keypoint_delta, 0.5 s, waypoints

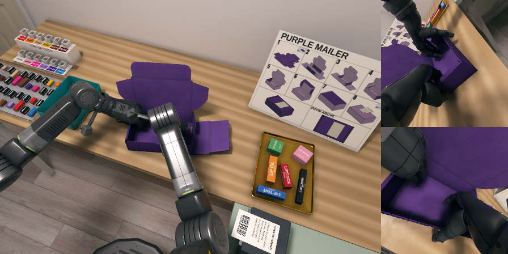R -63 724 431, -7 97 -24, 25 25 94, 87, tips 15 -4 125, 21 92 127, 3 104 124, -13 94 122, -28 95 107. L -197 725 504, 2 96 27, -100 0 9, 9, tips 11 -36 123, 21 -60 123, 4 -59 125, -13 -59 122, -27 -60 109. Base. Camera 754, 1 83 56, 100 -2 0

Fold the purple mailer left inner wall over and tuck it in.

R501510499502499509494497479t500507501i500500500m501496501r500500500l500500500 L502499519506508460488508462t504497499i499501501m501501500r500501500l500500500 B500500500
